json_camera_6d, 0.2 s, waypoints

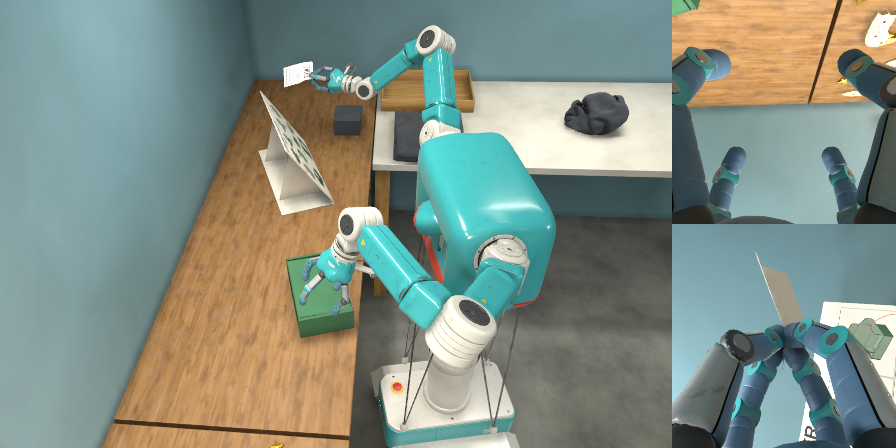R -81 -528 1983, -89 -29 34, -21 94 26, 0, tips 0 -5 124, 7 0 122, 0 6 122, -6 0 123. L -33 152 1223, -39 71 59, 62 67 -41, 90, tips 0 52 124, 51 0 123, 0 -51 123, -52 0 123. Base. Camera 2102, -4 -74 -67
{"right": {"position": [-0.081, -0.528, 1.983], "rotation": [0.401, -0.165, 0.901, -0.207, 0.942, 0.265], "gripper": 0.000, "thumb": [0.000, -0.005, 0.124], "index": [0.007, 0.000, 0.122], "middle": [0.000, 0.006, 0.122], "ring": [-0.006, 0.000, 0.123]}, "left": {"position": [-0.033, 0.152, 1.223], "rotation": [0.682, -0.208, 0.701, 0.621, 0.670, -0.406], "gripper": 0.090, "thumb": [0.000, 0.052, 0.124], "index": [0.051, 0.000, 0.123], "middle": [0.000, -0.051, 0.123], "ring": [-0.052, 0.000, 0.123]}, "base": [0.000, 0.000, 0.000]}

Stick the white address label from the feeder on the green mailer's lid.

{"right": {"position": [-0.093, -0.500, 1.951], "rotation": [0.399, -0.149, 0.905, -0.195, 0.950, 0.243], "gripper": 0.001, "thumb": [0.000, 0.015, 0.110], "index": [-0.013, 0.000, 0.108], "middle": [0.000, -0.013, 0.109], "ring": [0.019, 0.000, 0.105]}, "left": {"position": [-0.033, 0.152, 1.223], "rotation": [0.682, -0.208, 0.701, 0.621, 0.670, -0.406], "gripper": 0.090, "thumb": [0.000, 0.052, 0.124], "index": [0.051, 0.000, 0.124], "middle": [0.000, -0.052, 0.123], "ring": [-0.052, 0.000, 0.123]}, "base": [0.000, 0.000, 0.000]}
